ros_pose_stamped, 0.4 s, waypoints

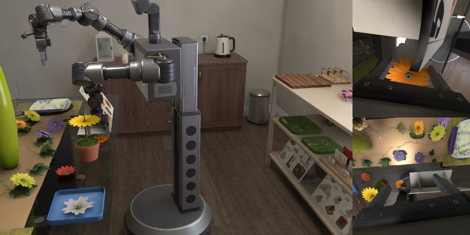R 621 -160 434, 0 0 -100, 0 -100 0, 110. L 383 -33 18, 0 0 -100, -97 26 0, 91. Base. Camera 460 1817 833, -26 -89 -37, -96 28 -1
right_pose: {position: {x: 0.6213, y: -0.1601, z: 0.4344}, orientation: {x: -1.000, y: 0.000, z: 0.001, w: 0.000}}
right_gripper: {position: 0.1100}
left_pose: {position: {x: 0.3832, y: -0.0329, z: 0.0180}, orientation: {x: -0.608, y: 0.794, z: 0.000, w: 0.002}}
left_gripper: {position: 0.0910}
base: {forward: 0.0000, left: 0.0000, turn_left: 0.000}

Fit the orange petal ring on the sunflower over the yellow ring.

right_pose: {position: {x: 0.6214, y: -0.1601, z: 0.4343}, orientation: {x: -1.000, y: 0.000, z: 0.001, w: 0.000}}
left_pose: {position: {x: 0.3837, y: -0.0321, z: 0.0409}, orientation: {x: -0.609, y: 0.793, z: 0.000, w: 0.002}}
left_gripper: {position: 0.0785}
